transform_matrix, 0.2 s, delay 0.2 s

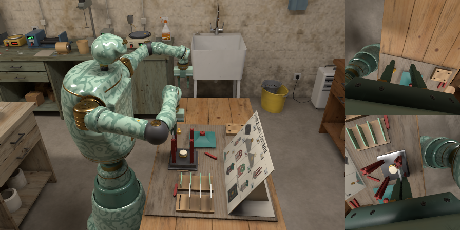R 374 -29 1024, 0 0 -100, -100 -6 0, 3. L 375 388 1067, 0 0 -100, 100 7 0, 40. Base. Camera 581 -1159 1839, -15 83 -53, 99 15 -4
right matrix: 0.063 -0.998 0.000 0.374 -0.998 -0.063 -0.001 -0.029 0.001 0.000 -1.000 1.024; gripper: 0.003
left matrix: -0.066 0.998 0.000 0.375 0.998 0.066 0.005 0.388 0.005 0.000 -1.000 1.067; gripper: 0.040
base: 0.000 0.000 0.000

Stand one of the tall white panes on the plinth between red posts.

right matrix: 0.062 -0.998 -0.002 0.374 -0.998 -0.062 0.000 -0.030 0.000 0.002 -1.000 0.965; gripper: 0.000
left matrix: -0.066 0.998 0.000 0.375 0.998 0.066 0.005 0.388 0.005 0.001 -1.000 1.067
